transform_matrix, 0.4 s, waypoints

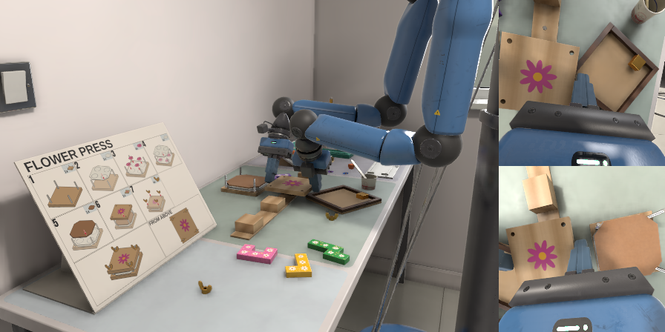R 494 -69 46, 14 45 -88, 96 -29 0, 0. L 351 -28 45, -14 -45 -88, -96 29 0, 0. Base. Camera 300 1164 443, 19 -94 -27, -98 -20 -2
right matrix: 0.253 0.957 0.139 0.494 0.846 -0.289 0.448 -0.069 0.469 0.004 -0.883 0.046; gripper: 0.000
left matrix: -0.252 -0.958 -0.138 0.351 -0.845 0.287 -0.452 -0.028 0.472 0.003 -0.881 0.045; gripper: 0.000
base: 0.000 0.000 0.000

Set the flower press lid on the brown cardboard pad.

right matrix: 0.253 0.957 0.140 0.488 0.846 -0.289 0.448 -0.067 0.469 0.005 -0.883 0.044
left matrix: -0.255 -0.957 -0.139 0.356 -0.847 0.291 -0.446 -0.029 0.467 0.004 -0.884 0.043
